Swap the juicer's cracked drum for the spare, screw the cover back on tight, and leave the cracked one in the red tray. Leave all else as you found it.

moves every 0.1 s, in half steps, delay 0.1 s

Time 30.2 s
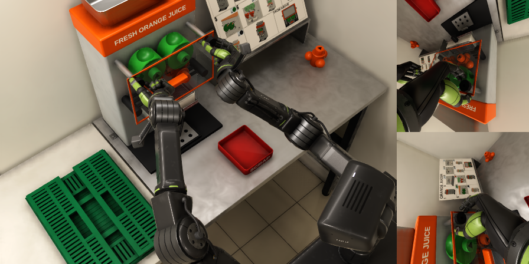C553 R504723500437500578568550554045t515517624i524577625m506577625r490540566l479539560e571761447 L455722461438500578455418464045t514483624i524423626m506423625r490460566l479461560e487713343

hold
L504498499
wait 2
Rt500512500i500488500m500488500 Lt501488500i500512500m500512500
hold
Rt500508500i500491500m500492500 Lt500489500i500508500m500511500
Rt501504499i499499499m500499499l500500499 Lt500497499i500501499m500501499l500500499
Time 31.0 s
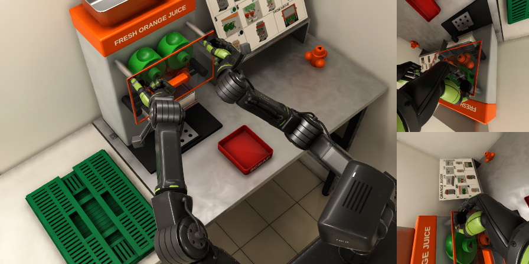C553 R504723500437500578568550554028t515525625i524568626m507568626r490540566l479539560e571761447 L455722461438500578455418464029t515476625i524432626m506433626r490460566l479461560e487713343

Rt501511497i499497499m500496498r500500497l500500498 Lt501490497i499504498m500502498r500500498l500500498
Rt502518495i499494498m499493497l501500497 Lt502485496i499507498m500505497r500500497l501500497
R504498499507500492500i499493498r500500497 L504498499507500492500t501489497i499505499m500504498r500500497
R504498499519500478500t501518495i499491498m499490497r500500497l501501497 L504500499518500477500t501488497i499507498m500506498r500500497l501499497
R504498499533500460500r500500497 L504500499533500458500r500500497
R504496499549500441500r500500497l500500498e534510529 L504500499549500441500t503485496i499507498r500500497l500500498e459530465
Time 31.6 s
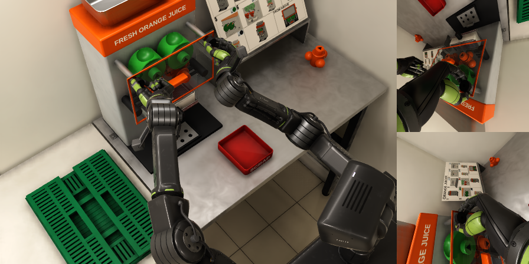C553 R504723500437500578571541557026t516527624i524567625m506567625r490540562l479539556e572762448 L455722461437500578449424459027t514475624i524433625m506433625r490460563l479461557e485715342

R504496499557500433500m501492497r500500497l500500498 L504500499557500433500t503483496i499507499m500506498r500500497l500500498
R506496501559500429500 L504500499561500427500t504481495i499508498m500507497l500500498
R506498501559500429500r500501497l500501498e563502541 L506500498561502427500r500499497l500499498
R504496499559500429500 L504500499561502427500l500499498
R504496499559500429500 L506500501561500427500
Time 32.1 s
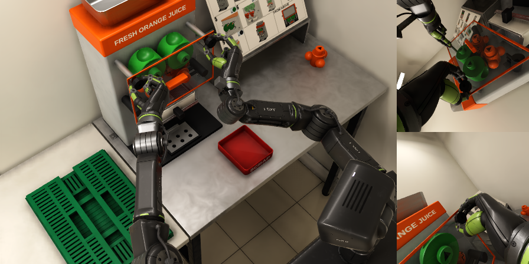C553 R504723500437500578569454556026t515526624i524566625m506567625r491540558l479540553e584765457 L455722461437500578422503437026t514475624i524433625m506434625r490459558l479460553e474724333

R506496501559500429500r499501499l500501499e576482531 L507500500561500427500
R506496501559500429500 L507500500561500427500t505481495m499507498r499499499l500499499e471572522
R504494499559500429500 L506500501561500427500
R504494499559500429500r500502499l500501499e575462514 L506500501561500427500e485562544
R504494499559498429500 L507500500561500427500r500498499
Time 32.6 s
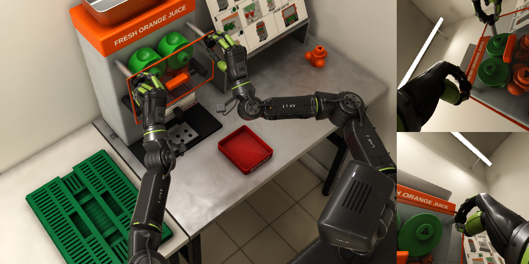C553 R504723500438500578515402512026t515526624i524566625m506567625r490541557l478541552e605759465 L455723460437500578453580462026t514474624i524433625m506433625r490458556l478458551e465741336

R504494499559498429500e567452500 L507498500561500427500e501552562
R504494499559500429500 L506498501561500427500
R503494498557500430500e549444489 L507498500562500429500e518544574
R502494499558500427500 L507498500562500426500
R503494498558500427500 L506496501561500427500e533534580
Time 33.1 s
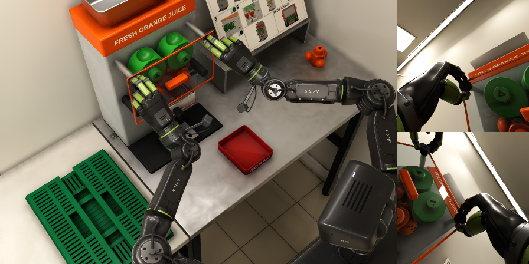C553 R504724500438500578450423460026t515526624i524566625m506567625r490543556l478542551e622746465 L455723460437500578519597515026t515474624i524433625m505433625r490457556l478458551e466755351

R502494496559500429500 L506496501561500427500
R500494497559500429500t499518495 L507496500561500427500e543524575
R500496497558500427500 L506496498562500426500
R500496497558500427500 L504496499561500427500e550508567
R499496496558500427500e469448461 L504496499561498427500
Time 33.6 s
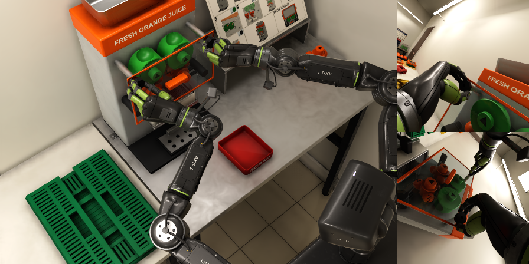C553 R505724500437500578422501437026t516526624i524567625m506567625r490543556l478542551e626727456 L455723460438500578571542556026t515474624i524432625m505433625r490457556l478458551e476763370

R499496496559502429500 L506494498561500427500
R499496496557502430500 L503494498561500427500e547490543
R499496496551502437500 L503494498554500435500
R499496496540502450500 L503496498542500449500
R500498497526500468500 L503496498526500468500
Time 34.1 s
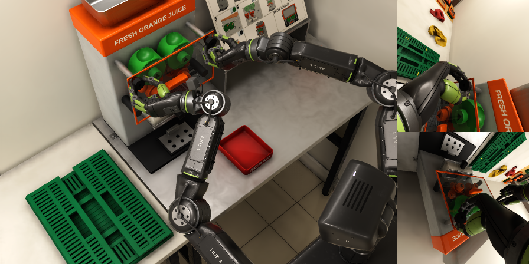C553 R505724500437499578444570455026t515527624i524567625m506568625r490543556l478542551e616714445 L455723461438500578574467559026t515474624i524432625m505433625r490457556l478458551e488762382

R500498497510500487500 L502496496512500486500
Lt502489497i499508498m501505498
hold
R500496497500500500500
hold
hold
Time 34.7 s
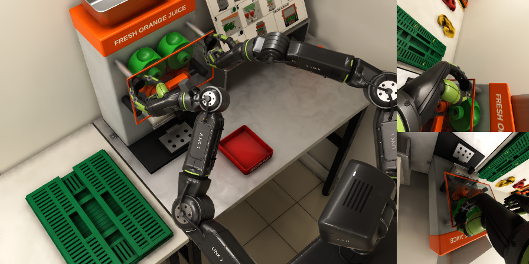C553 R505724500437500578455582464026t515527624i524567625m506568625r490543556l478542551e613712442 L455724461438501578567450554027t516474624i524432625m506433625r490457556l478458551e490761384

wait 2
L500494493
L500492493
hold
Lt502486497m500506498
Lt502485496i499509498m500507498
Rt499516495 Lt502484496i499510498
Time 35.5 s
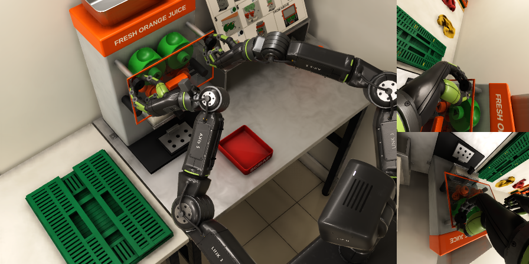C553 R505724500437500578455582464026t515527624i524567625m506568625r490543556l478542551e613712442 L455723461438501578568450554027t515474624i524432625m506433625r490457556l478458551e490761384

Rt500508498i499496499m500496499 Lt501492498i499505499m500504499
Rt500499500i500501500m500501500 Lt501500500i500499500m500500499
R499498496500500503500t500498500i500502500m500502500 L500494493500500503500t501503500i500497500m500498500
R499498496498500504500t500496500i500504500m500504500 L501496494498500504500t501504500i500495500m500496500
R500498497488500514500t500491500i500509500m500509500r500498502l500499502 L500500497488500514500t501508500i500493500m500492500r500502502l500501502
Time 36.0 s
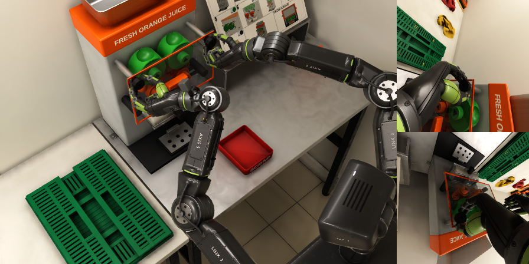C553 R505723500437500578455581464029t515525624i525569625m506569625r490543556l478542551e613712442 L455723460437500578568451554030t515475624i524431625m506431625r490457556l478458551e490761383

R500498497474500529500i499509500m500507500r500499504l500499503 L500502500474500529500t500507500m500492500r500501504l501503503e485504486
R502500499458500551500i499506500r500497505l501498506 L500502500458500551500m500495500r500502507l501502505
R502500499443500570500t500498500i499501500r500499506l500499503 L500498500441500571500m500499500e459506465
R502498499434498582500r500500504 L502500499431500581500i500499500r500500504l500500502
R500496497432498586500r500500504l500500502 L500500497431500584500r500500502l500500502e446500441
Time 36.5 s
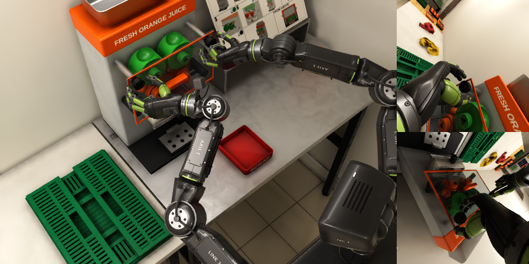C553 R505724500438500578430545444046t515517624i524578625m506577625r490540561l478540556e620718449 L455722460438500578578497562045t515483624i524424625m506422625r490459562l479461556e484762378

R502498496432498586500i500499500r500500502 L498502497432500583500r500500502
R501498494433498585500r500500502 L499498496432500583500e450486430
R500498497432500586500l500500502e493584545 L500498497431500584500r500500502l500500502e454472422
R500498497432500586500r500500501 L499498496431500584500r500501501
R499500496432498586500e459582528 L499498496432502583500r500501501e468460417
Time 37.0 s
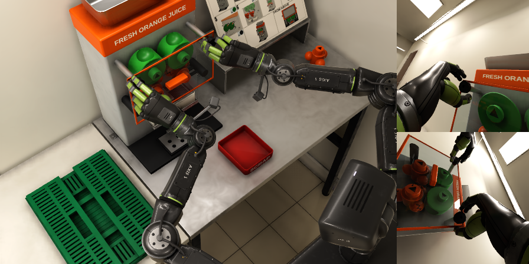C553 R505723500438500578434446448046t515516624i524577625m506577625r490541565l478540558e626737461 L455722460437500578541585533045t515483624i524423625m506423625r490459565l478461558e470759360

R499498496432500586500l501499501 L500496497432502583500l501500501
R500498493432500586500e428564511 L500496497431502584500e488448427
R499500496432500586500 L500496497431502584500
R499498496433500585500e410552493 L502494496432502583500e507436442
R498500497432500586500 L503494498429500583500
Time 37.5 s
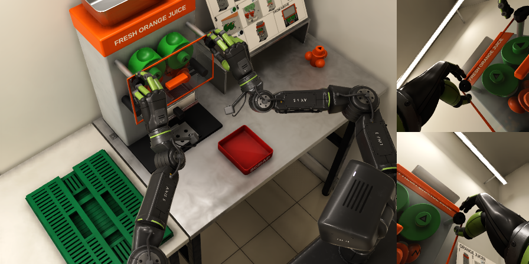C553 R505723500437501578503400503046t515516624i524577625m506577625r490540566l479539560e611756466 L455723460437500578464589471045t515483624i524423625m506423625r490460566l479461560e464746339

R499498496432500586500e405536473 L504492499429500583500
R500500497431500584500 L504494499431502581500
R499498496431500584500e412516459 L504494499431502584500
R499500496431502584500 L506496498431500584500
R502498496431502584500e424494452 L506496498429500583500
